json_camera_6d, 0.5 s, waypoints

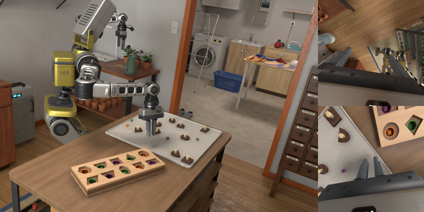R -37 126 1318, -1 98 21, -81 11 -57, 17. L -288 -447 2130, -13 92 36, 37 39 -84, 110. Base. Camera 690, 13 -92 -36
{"right": {"position": [-0.037, 0.126, 1.318], "rotation": [0.584, 0.180, -0.792, -0.812, 0.112, -0.573], "gripper": 0.017}, "left": {"position": [-0.288, -0.447, 2.130], "rotation": [0.919, -0.026, 0.392, 0.371, 0.386, -0.845], "gripper": 0.110}, "base": [0.000, 0.000, 0.000]}

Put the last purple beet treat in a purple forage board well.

{"right": {"position": [0.049, 0.114, 1.429], "rotation": [0.564, 0.005, -0.826, -0.821, 0.107, -0.560], "gripper": 0.017}, "left": {"position": [-0.287, -0.447, 2.130], "rotation": [0.919, -0.026, 0.392, 0.371, 0.386, -0.845], "gripper": 0.110}, "base": [0.000, 0.000, 0.000]}
